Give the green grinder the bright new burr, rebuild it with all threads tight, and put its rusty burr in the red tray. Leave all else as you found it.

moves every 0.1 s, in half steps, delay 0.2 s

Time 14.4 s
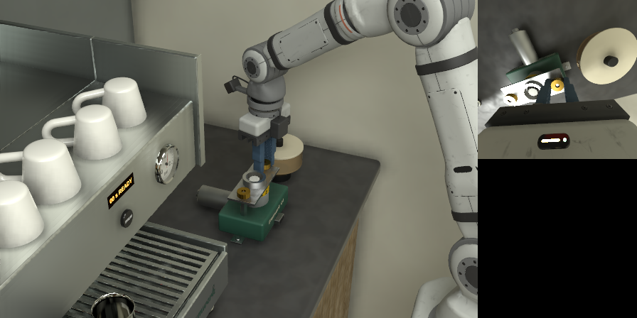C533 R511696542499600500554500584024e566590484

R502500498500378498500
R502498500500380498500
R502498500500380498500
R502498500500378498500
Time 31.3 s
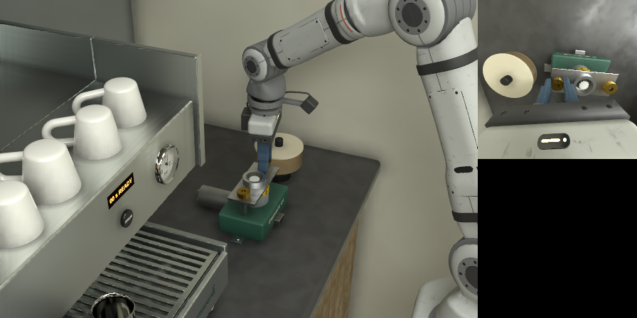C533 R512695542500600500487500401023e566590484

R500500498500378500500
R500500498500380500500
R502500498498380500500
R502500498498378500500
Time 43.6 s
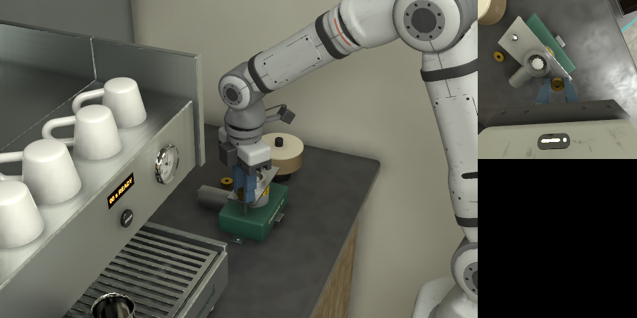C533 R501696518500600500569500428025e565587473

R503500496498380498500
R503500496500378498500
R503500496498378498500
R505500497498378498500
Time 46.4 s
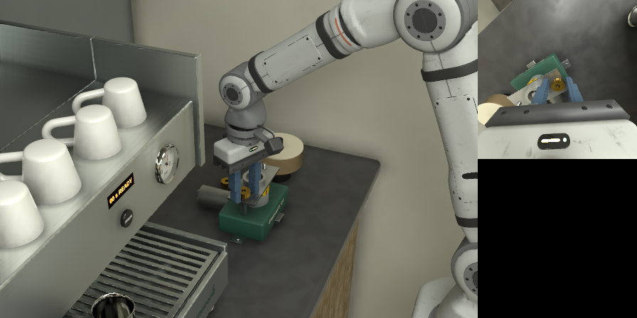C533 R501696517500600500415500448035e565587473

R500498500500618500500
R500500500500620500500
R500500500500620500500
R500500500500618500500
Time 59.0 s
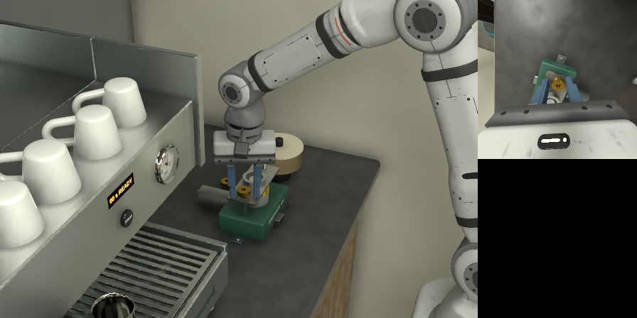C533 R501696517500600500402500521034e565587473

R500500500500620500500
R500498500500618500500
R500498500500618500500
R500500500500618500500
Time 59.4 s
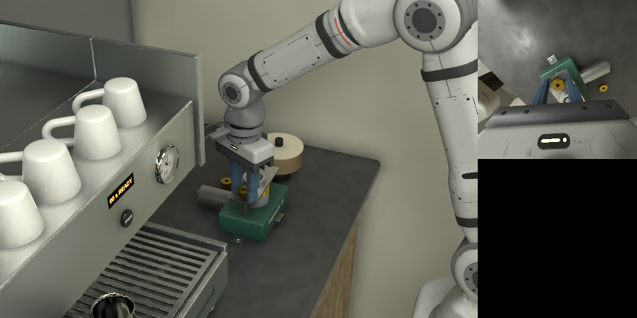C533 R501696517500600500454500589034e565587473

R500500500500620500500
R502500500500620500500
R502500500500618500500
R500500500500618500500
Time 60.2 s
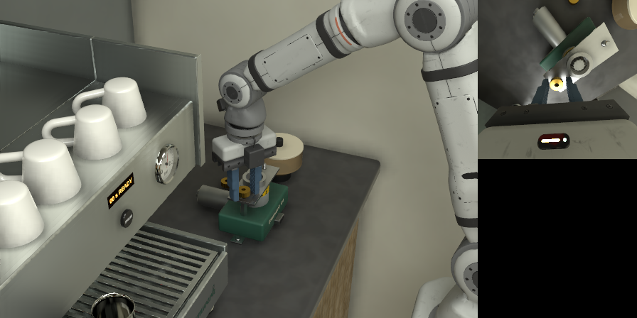C533 R501696518500600500592500539034e565587473

R500498500500618500500
R500500500500618500500
R500500500500618500500
R500500500500618500500
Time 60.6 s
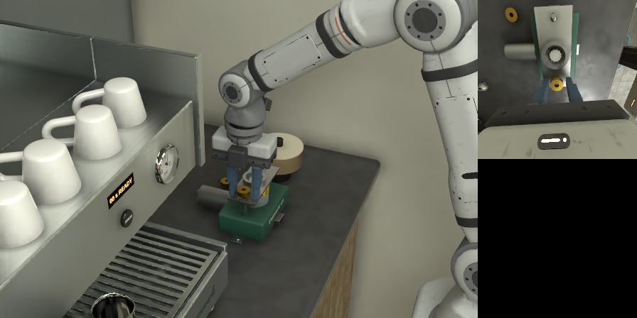C533 R501695518500600500583500445034e565587473

R500500498502620500500
R500500498502620500500
R500498500500612500481
R500498500500576500500
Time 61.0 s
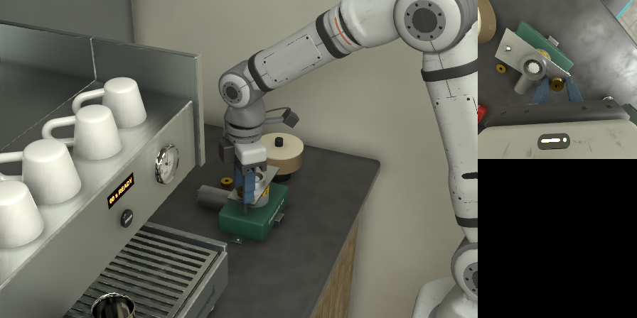C533 R501696517500600500510500400034e565587473

R500500500500528500500
R500500500500462500500
R500500500500408500500
R500500500500382500500
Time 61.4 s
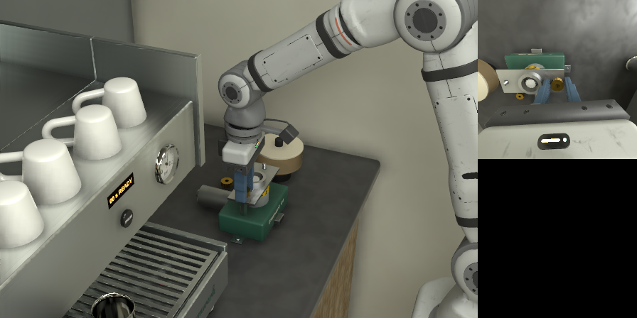C533 R501695517500600500470500405025e565587473

R500500498500378500500
R500500498500380500500
R500500498498380498500
R500500498498378498500
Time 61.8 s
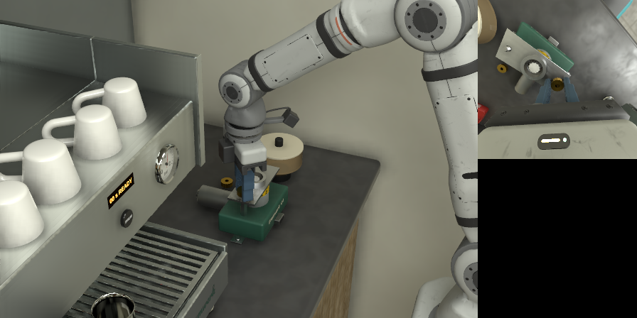C533 R501695518500600500542501409024e565587473

R501500496500378500500
R503500496498380500500
R503500496498380498500
R503500496498378498500
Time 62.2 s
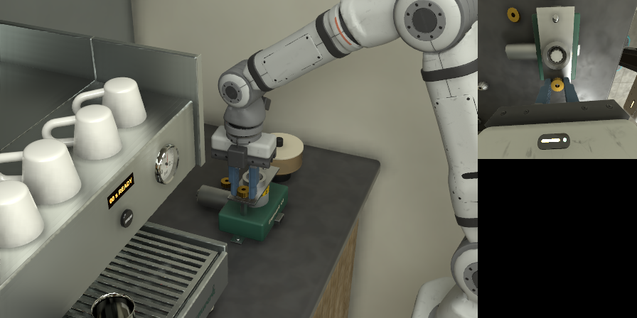C533 R500695518499600501599501487024e565587473

R505500497498378498500
R505500497500378498500
R505500497500380498500
R505500497498380498500
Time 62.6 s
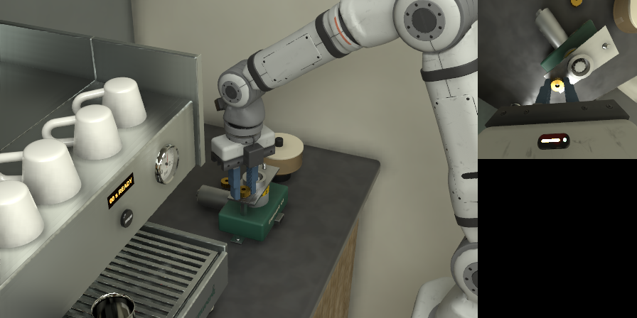C533 R500695518499600500580500561024e565587473

R507500497500378498500
R506500499500378498500
R506500499500380498500
R506500499500380498500
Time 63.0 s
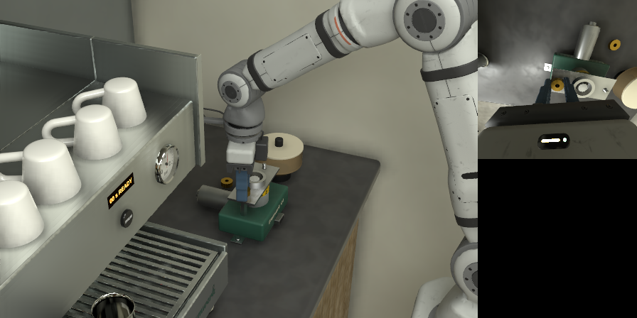C533 R500695518499600500491500600024e565587473

R506500501500378498500
R506500501500378498500
R504500501500380498500
R504500501500380498500
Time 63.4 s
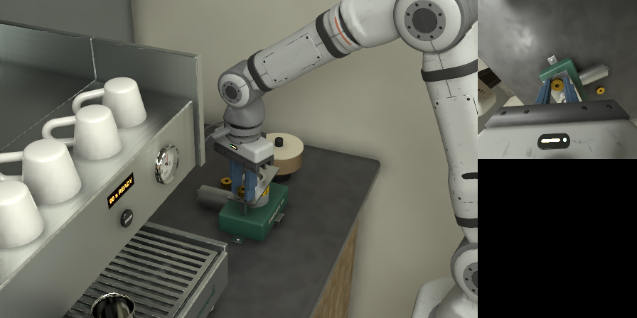C533 R500695517499600500417500555024e565587473

R504500501500378498500
R504500501500378498500
R502500500500386500500
R502500500500428500500
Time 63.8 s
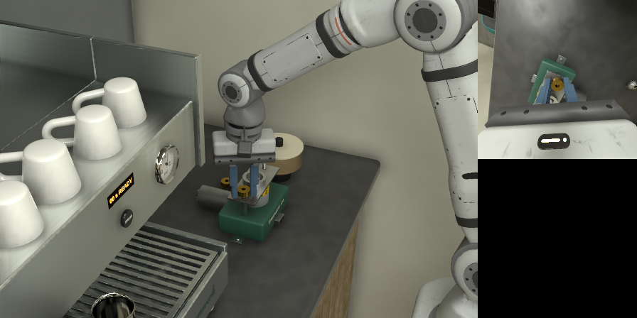C533 R501695517500600500405500469024e565587473

hold
hold
hold
R502500500500506498510
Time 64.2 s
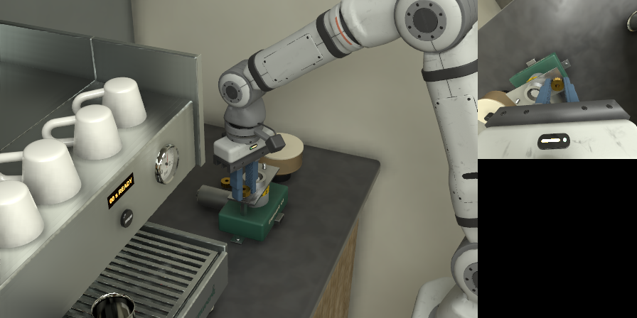C533 R501695517500600500426500432024e565587473

R502500500500518498500
R502500500500552500500
R500500500502586500500
R500500500502604500500
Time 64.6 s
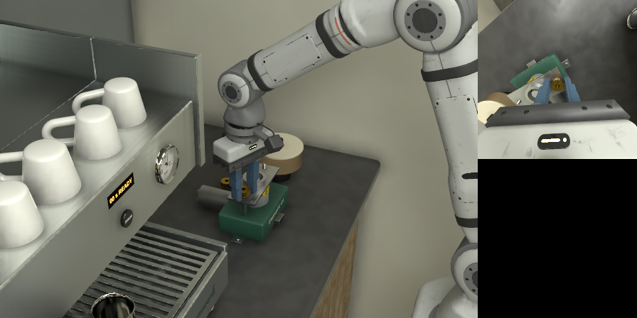C533 R501695517500600500423500437032e565587473

R500500500500606500500
R500498500500606500500
R500498500500608500500
R500500500500608500500
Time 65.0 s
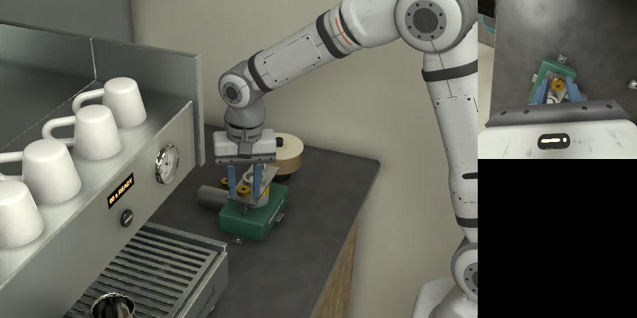C533 R501695517500600500400500502034e565587473

R500500500500606500500
R500500500500606500500
R500500500500606500500
R500500500500608500500
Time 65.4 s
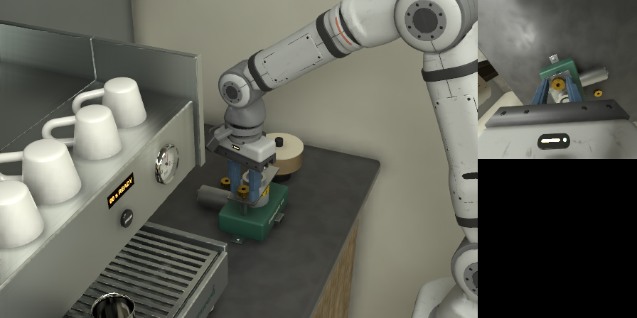C533 R501695517500600500439500579034e565587473

R500500500500608500500
R500500500500606500500
R500500500500600500500
R500498500500568500500
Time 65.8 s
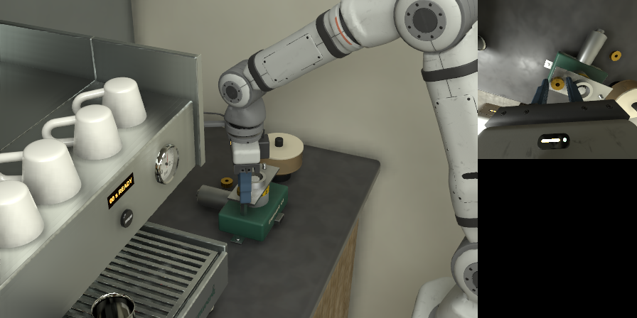C533 R501695517500600500513500599034e565587473

R500498500500534500480
hold
hold
R500500500500500500500
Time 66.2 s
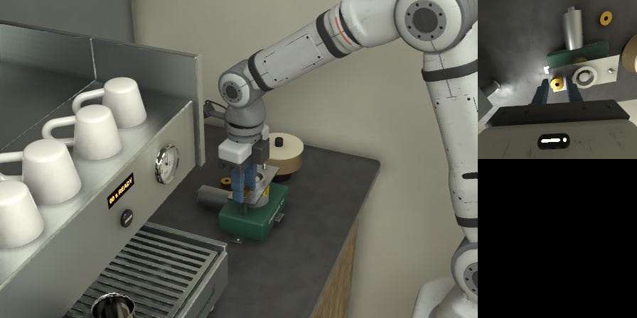C533 R501695517500600500554500584034e565587473

hold
hold
R500500500500492500500
R500500500500454500500
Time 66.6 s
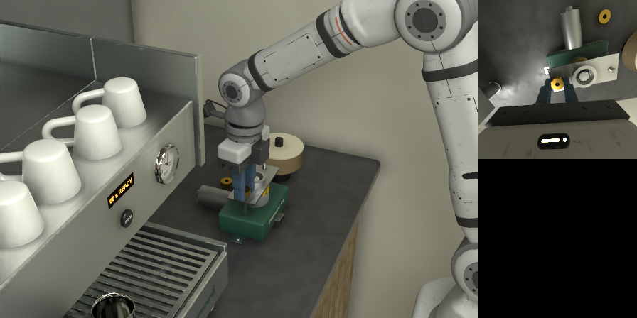C533 R501695517500600500554500584023e565587473

R500500500500414500500
R500500500500394500500
R500500500500390500500
R500500498500388500500
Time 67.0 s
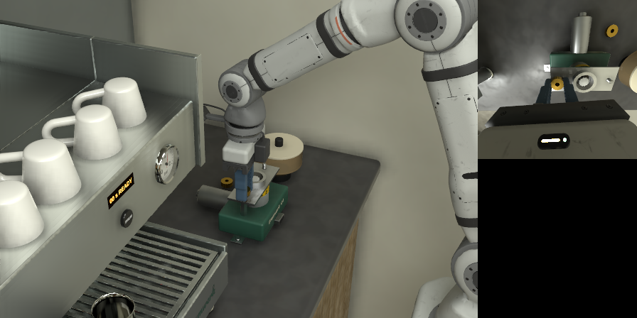C533 R501695517500600500524500597023e565587473

R500500498500388500500
R500500498500388500500
R500500498500390500500
R501500496500390500500
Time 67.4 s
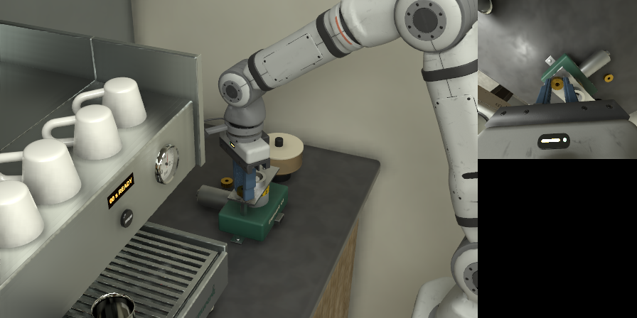C533 R501695518500600500437500577023e565587473

R503500496500388500500
R503498496500388500500
R503498496500390498500
R503496496500390500500
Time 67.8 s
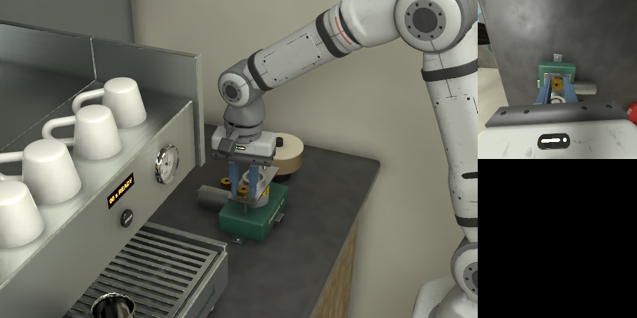C533 R500695518500600500400500506023e565587473

R503494496498396500500
R505496497498434498500
R505498497500476498500
hold
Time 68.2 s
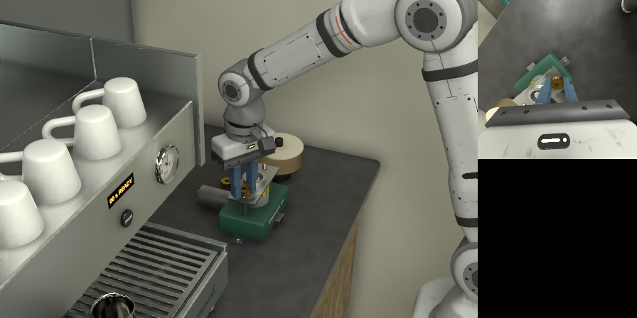C533 R500694518499600500423500436023e566587473

hold
R500480498498544500500
R493466495498586500500
R475472492500604500500
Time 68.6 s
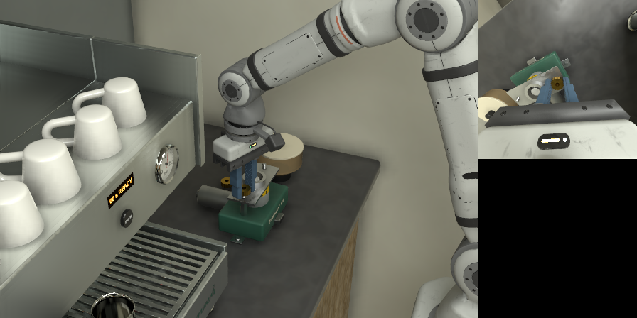C533 R500694518500600501424500435023e566587472

R455496491500604500500
R445516491500604500500
R445528491500604500500
R451536490500604500500
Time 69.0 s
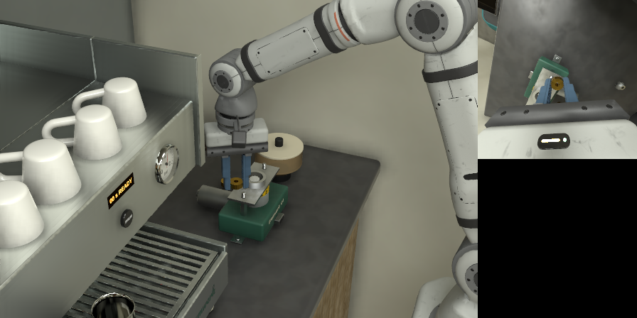C533 R494691516500600500400500504023e562588473

R459544492500604500500
R467552493502604500500
R477556494502604500500
R484558498500604502500
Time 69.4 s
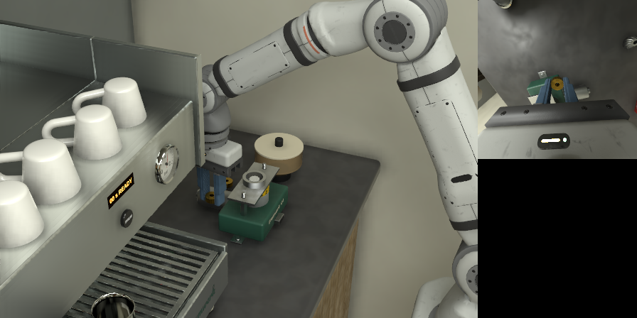C533 R484699514501600500431501573023e552593476

R490558498500600502500
R494554499500584500500
R496546497500564500500
R500530498500536500500
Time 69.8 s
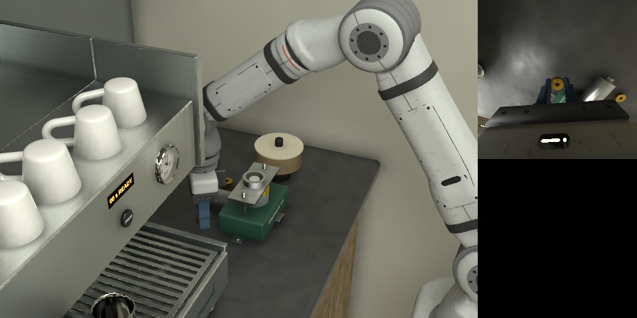C533 R480712514500600500499500600023e545598479

R502516500500514500511
hold
R500502500
hold
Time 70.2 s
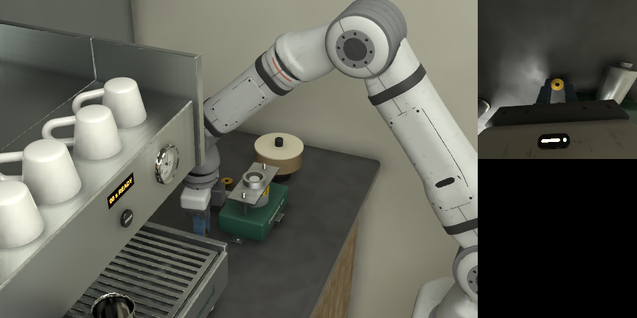C533 R480718514500600500522500598029e543600480

hold
hold
R502470500500502500500
R506440503500506500524
R522408514502508500500
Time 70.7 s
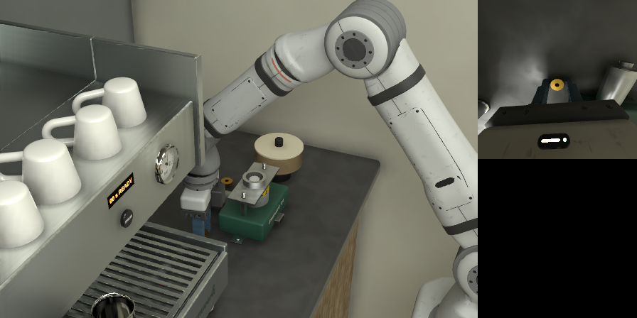C533 R480717514500600500522500598034e544599479

R542392527500510500500
R563392540500512500500
R576402546500514500500
R579426549500514500500
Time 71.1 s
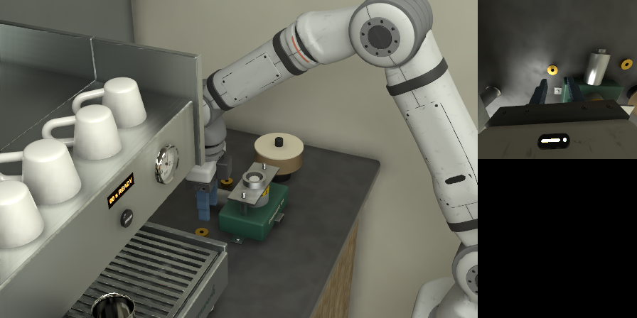C533 R485700516500600500527500596045e553593476

R577456548500512500500
R559508537500510498500
R537550524500508498500
R515560510
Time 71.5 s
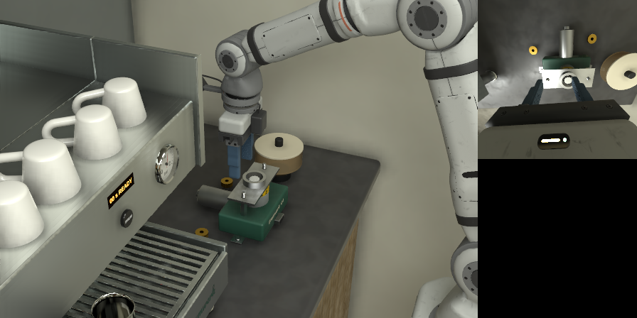C533 R501684527499600500536500593058e568586474

R506548503500502500478
R502526500
R500510500
hold
